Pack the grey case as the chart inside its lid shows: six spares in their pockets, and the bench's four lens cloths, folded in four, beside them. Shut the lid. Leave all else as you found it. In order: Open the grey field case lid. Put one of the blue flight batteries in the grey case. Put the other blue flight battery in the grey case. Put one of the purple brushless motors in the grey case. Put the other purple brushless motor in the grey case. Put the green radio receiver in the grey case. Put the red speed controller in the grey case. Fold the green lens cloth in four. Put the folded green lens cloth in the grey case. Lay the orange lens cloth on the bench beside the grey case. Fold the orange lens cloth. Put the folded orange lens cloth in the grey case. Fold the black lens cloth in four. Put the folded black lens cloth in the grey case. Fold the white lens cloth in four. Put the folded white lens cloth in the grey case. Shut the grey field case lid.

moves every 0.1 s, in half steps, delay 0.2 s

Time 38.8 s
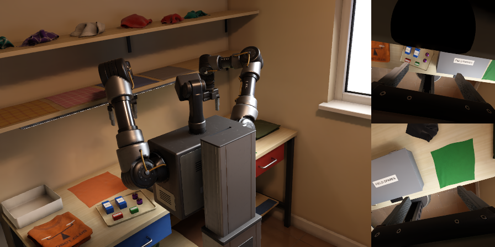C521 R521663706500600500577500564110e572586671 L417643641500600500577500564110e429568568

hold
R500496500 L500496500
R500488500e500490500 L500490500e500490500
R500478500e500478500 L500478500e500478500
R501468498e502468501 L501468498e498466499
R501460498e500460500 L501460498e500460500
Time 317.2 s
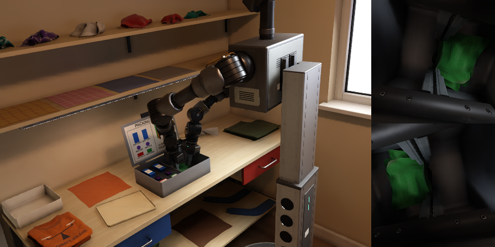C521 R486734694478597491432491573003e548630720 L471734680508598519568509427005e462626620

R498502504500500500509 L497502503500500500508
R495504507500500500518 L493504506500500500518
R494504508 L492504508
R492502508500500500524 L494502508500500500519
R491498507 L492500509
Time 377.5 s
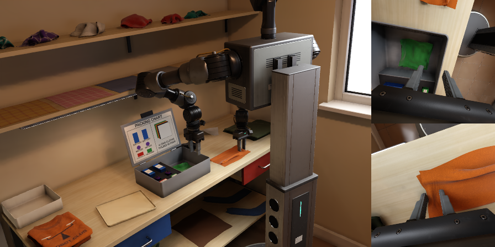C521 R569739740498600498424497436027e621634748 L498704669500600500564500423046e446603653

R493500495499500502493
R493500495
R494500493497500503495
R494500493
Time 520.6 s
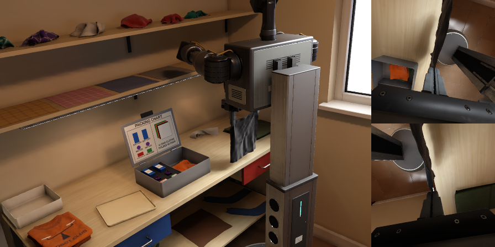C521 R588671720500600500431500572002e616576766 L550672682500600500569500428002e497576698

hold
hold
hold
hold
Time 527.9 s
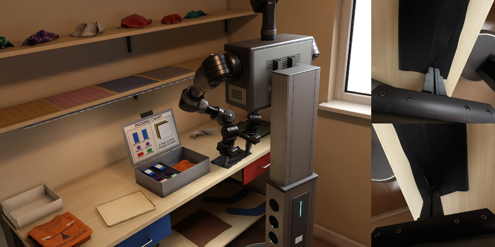C521 R576737730486598515432480570002e624629754 L538737692486598514568520430002e495634679

R502502496 L503502497502500501507
R505500493500500500514 L504500495500500500514
R505498493 L505500493
R507498494500500500508 L507498494500500500509
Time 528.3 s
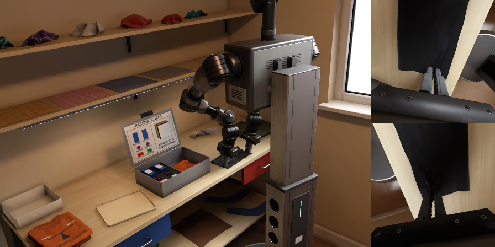C521 R576737729485598515432479570014e624629753 L538737692485598515568521430011e496634679

R507498494 L508498492
R507498494500500500508 L508498492500500500508
R505498493 L508498492
R505498493500500500508 L507498494500500500508
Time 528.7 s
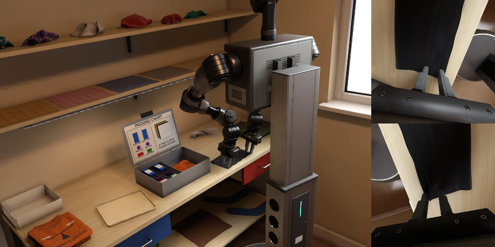C521 R578737728485598515432479570030e625629753 L539737690485598515568521430031e496635678

R506498492 L505498493
R507498494 L505498493
R503498497 L504498495
R501496498 L503496497
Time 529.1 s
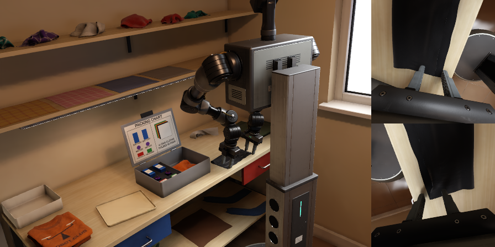C521 R579736726485598515432479570040e626629753 L541736689485598515568521430040e497635678

R502488496 L503488497
R503476497 L503478497
R504462495 L504462495
R504456495500496500503 L502450494500500500506e497476516
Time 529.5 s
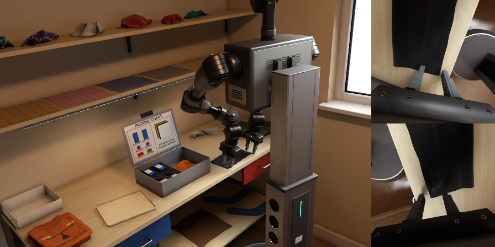C521 R580734726485598515432479570040e627629754 L541735689486598515568521430040e497635678

R500468500499484497500 L495442496499500497500e486466518
R493488506500470496500 L486440496495500496500e475458518
R491502507501462494500 L478442495495500496500e474444526
R488502508501460494500 L476444494495500496500e474438526
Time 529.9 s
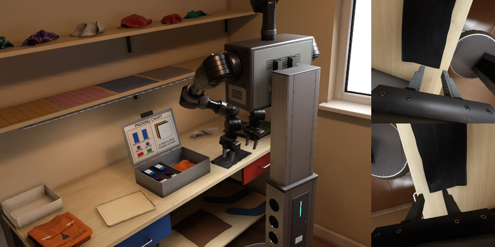C521 R580727725485598514427480565043e627625756 L541724687487598515568520430046e496631681

R489502506500462496500e495494502 L475448492495502496500e467450512
R491500507500462496500e502498501 L473452491495502496500e457470495
R493502506500462496500 L472460488495500496500e455480487
R491500507500460496500 L472468490495500496500
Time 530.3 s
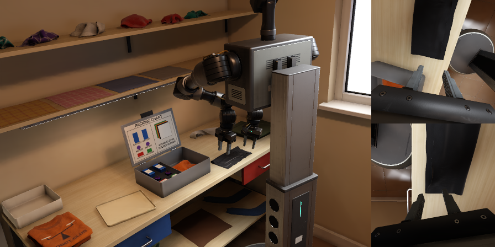C521 R578728727486598510411483542043e624622757 L536712686490599511568515428046e489619685

R490500509501460494500 L468478489495502496500
R490502509501462494500e488494502 L466488488495502496500
R490500509500462496500e498502499 L464492487495502496500
R491500507500462496500 L465494485
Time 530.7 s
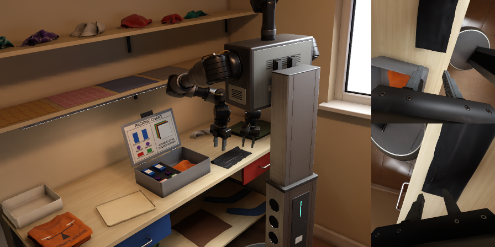C521 R576728729487599506402487515043e622620758 L530706684493599509568511428046e480615682

R492500508500462496500 L463494484496502498500
R491502507500460496500 L458496482496504498500
R491502507500460496500 L454496480497504497500
R491500507501462494500e491502496 L452496480497502497500
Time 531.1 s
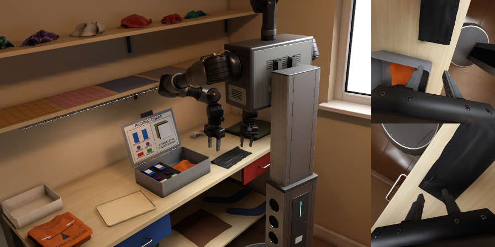C521 R574728730489599503401490487043e620619758 L522705681495600506567507426046e471613677

R490500509501462494500 L449496476494502498500
R492502508500462496500 L449498476494502498500
R492502508500460496500 L447498475497504497500
R492500509500462496500 L446498473497504497500e449482446
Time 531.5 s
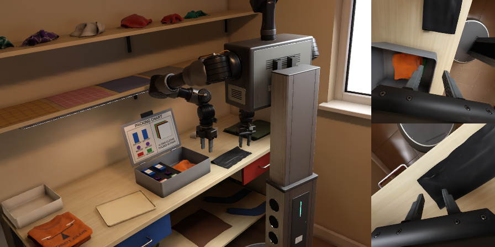C521 R572729732493600500409494459043e617619757 L512704676498600503566504425046e460611668

R490500509500462496500e484500496 L443498471
R492500508500464496500e491504496 L445498472496502498500
R498500504500476496500e493504497 L464500482
R499500502
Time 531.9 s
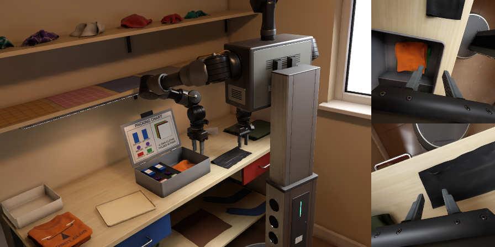C521 R570729734497600498424496436043e613617757 L501704670500600501564501423046e449607657

hold
hold
hold
hold
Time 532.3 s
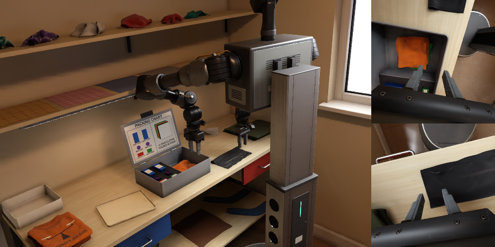C521 R570729734498600498429497430043e612618757 L498704669500600500564500423046e446606652

hold
R501500498
hold
hold
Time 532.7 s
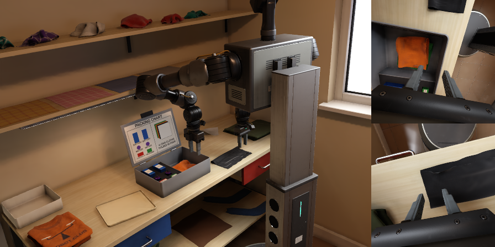C521 R570729734498600498428497430043e612618757 L498704669500600500564500423046e446606652

hold
hold
R500520500
R499540502
R502544501
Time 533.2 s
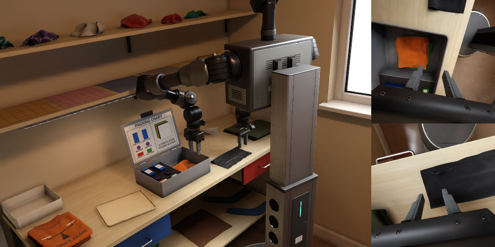C521 R570729734498600498428497430043e612618757 L498704669500600500564500423046e446606652

R502534501
R500522500
R500516500
hold
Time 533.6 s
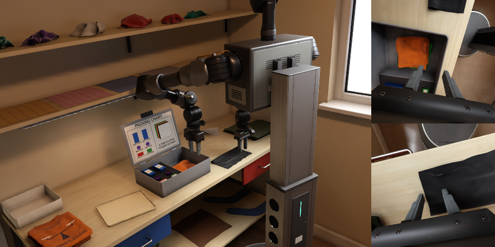C521 R570737734498600498428497430043e611623754 L498704669500600500564500423046e446606652

R498502499500500500490
R497502497499500502490
R495500496499500502490
R497500497500500500495
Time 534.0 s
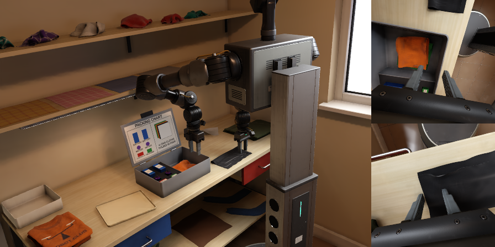C521 R570739734498600498428497430043e611624753 L498704669500600500564500423046e446606652

R494502493499500502490
R494500493
R492500492497500501490
R494502493497500501490
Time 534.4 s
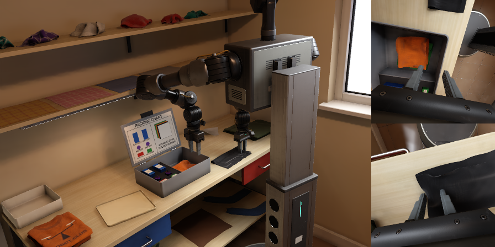C521 R569739733497600498428496430034e610625753 L498704669500600500564500423046e446606652

R494500493497500503490
R494502493498500504490
R495502496499500502493
R493502495499500502493
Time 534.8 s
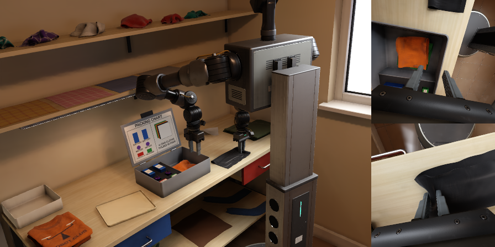C521 R567738732496600496428494430013e610625752 L498704669500600500564500423046e446606652

R493502495499500502493
R495502496499500502495
hold
hold
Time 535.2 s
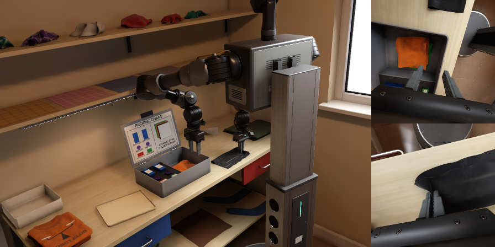C521 R566738731495600496429493430004e610625752 L498704669500600500564500423046e446606652

L500498500
hold
hold
hold
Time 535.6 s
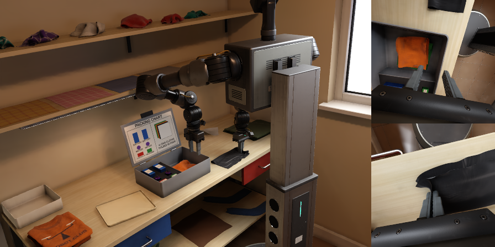C521 R566738731494600495429493430003e610625752 L498704669500600500564500423046e446606652

R496482494501500498500
R490464487
R481454483501498498500
R480456481
R477460477503500499500e467472501
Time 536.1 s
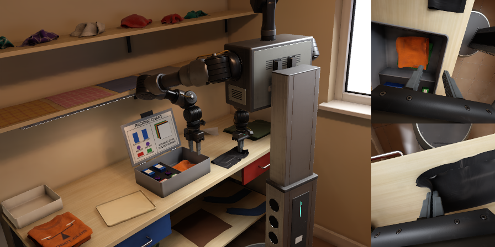C521 R565735730495600496429493430003e610623753 L498704669500600500564500423046e446606652

R473462476503500497500e463478495
R471468470e463486491
R469472470
R467478466501498498500
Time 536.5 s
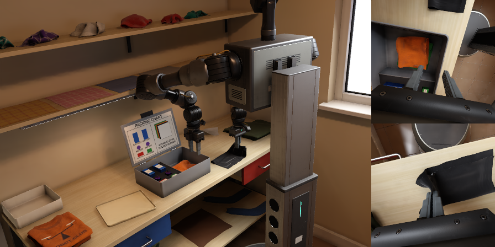C521 R560726725496600497429495430003e604618753 L498704669500600500564500423046e446606652

R465484465
R465490465501498498500
R466494464501500498500
R466502464503500497500
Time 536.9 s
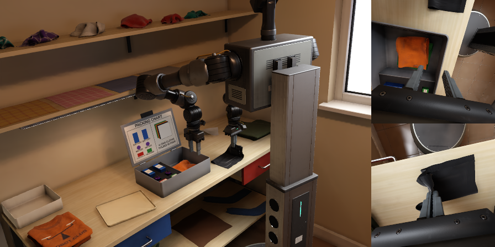C521 R554722718498600498430497429003e596617750 L498704669500600500564500423046e446606652

R465508465
R467514466503498499500
R468518469
R471524470
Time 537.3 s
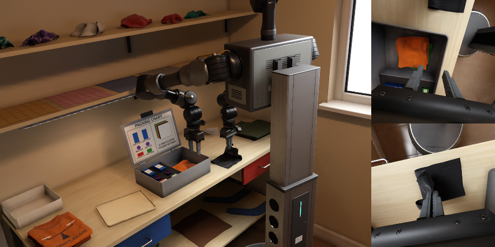C521 R546722711499600499430499429003e587619743 L498704669500600500564500423046e446606652

R472528473501500498500
R475532476
R479536478
R482538481
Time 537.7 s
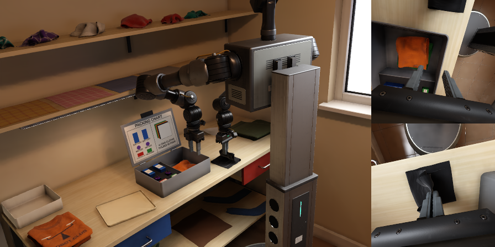C521 R540726705500600500430500428003e580623736 L498704669500600500564500423046e446606652

R487536486
R492522492
R497508497
hold
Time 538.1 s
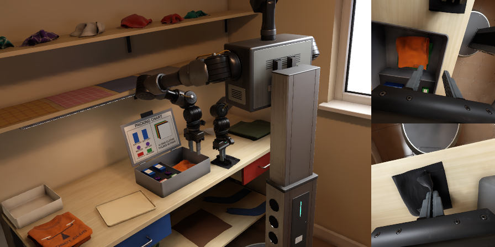C521 R536734700500600500430500428003e577628728 L498704669500600500564500423046e446606652

hold
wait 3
R501500503
hold
hold
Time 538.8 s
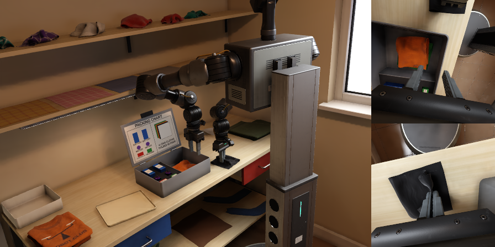C521 R536735700500600500430500428003e577629727 L498704669500600500564500423046e446606652

hold
R499500497497500503508
R496500494495500507519
R493500491492500509500
R491500490490500509517
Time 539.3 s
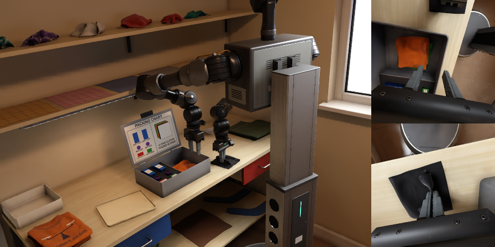C521 R536735700499600499430499428003e577629727 L498704669500600500564500423046e446606652

R488502493490500509500
R484500491489500511504
R482500492492500509500
R479498493492500508500
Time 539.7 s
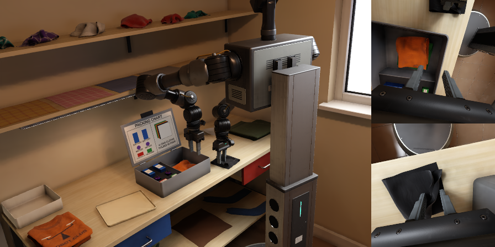C521 R534736698493600493431490429032e580630730 L498704669500600500564500423046e446606652

R478498491
R480500491
R482500490
R485500489
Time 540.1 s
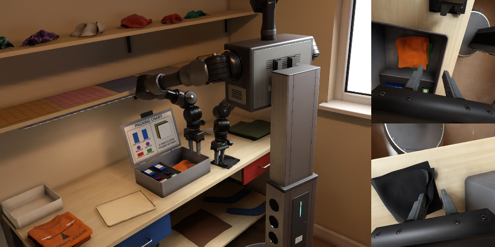C521 R530735697488599488431483429036e581630730 L498704669500600500564500423046e446606652

R486500487
R486500487
R486498487
R487496486
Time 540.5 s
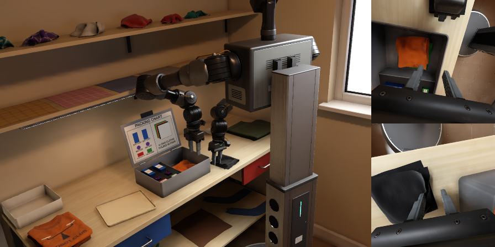C521 R526735694488598488431483429036e578631727 L498704669500600500564500423046e446606652

R491488490
R496478494
R501460503503500499500
R509444510506500496500
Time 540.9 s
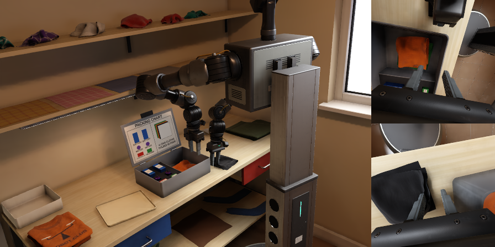C521 R524734692488599488431483429036e576630725 L498704669500600500564500423046e446606652

R512438512
R513442510
R510464507
hold
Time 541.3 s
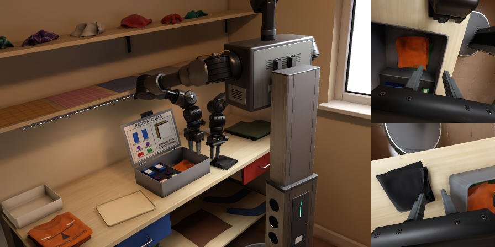C521 R525724693490599490431486429036e576624730 L498704669500600500564500423046e446606652

R500500500
R498500499
hold
hold
